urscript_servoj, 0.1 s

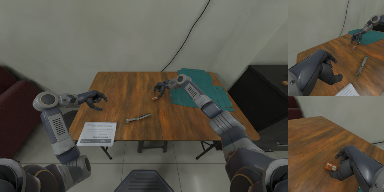R joints 24 60 -63 46 83 -54 -12, 655 -97 59, -18 39 -90, 91 41 0, 28, tips 15 17 125, 15 77 126, 7 43 74, -10 40 66, -21 39 59. L joints 36 25 -6 104 55 -101 -12, 468 229 172, 0 -52 -86, -95 26 -15, 26, tips 15 -18 124, 15 -75 125, 6 -43 74, -10 -40 66, -21 -39 60. Torso joints 531. Base. Head 0 48. Camera 113 0 641, 67 0 -75, 0 -100 0
servoj([0.4272, 1.0546, -1.0999, 0.8058, 1.4475, -0.9458, -0.2046]) # right
rq_move(179) # right
set_thumb([0.015, 0.017, 0.125]) # right
set_index([0.015, 0.077, 0.126]) # right
set_middle([0.007, 0.043, 0.074]) # right
set_ring([-0.010, 0.040, 0.066]) # right
set_little([-0.021, 0.039, 0.059]) # right
servoj([0.6226, 0.4374, -0.1047, 1.8183, 0.9637, -1.7619, -0.2020]) # left
rq_move(185) # left
set_thumb([0.015, -0.018, 0.124]) # left
set_index([0.015, -0.075, 0.125]) # left
set_middle([0.006, -0.043, 0.074]) # left
set_ring([-0.010, -0.040, 0.066]) # left
set_little([-0.021, -0.039, 0.060]) # left
set_torso([0.531])
set_base([0.000, 0.000, 0.0000])
set_head([0.0005, 0.8383])

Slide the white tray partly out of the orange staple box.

servoj([0.4219, 1.0473, -1.0979, 0.7944, 1.4462, -0.9373, -0.2145]) # right
set_index([0.014, 0.077, 0.126]) # right
set_little([-0.021, 0.039, 0.060]) # right
servoj([0.6232, 0.4376, -0.1042, 1.8157, 0.9654, -1.7608, -0.2051]) # left
rq_move(184) # left
set_middle([0.006, -0.044, 0.075]) # left
set_ring([-0.010, -0.040, 0.067]) # left
set_little([-0.021, -0.039, 0.059]) # left
set_base([0.000, 0.000, 0.0002])
set_head([-0.0021, 0.8390])
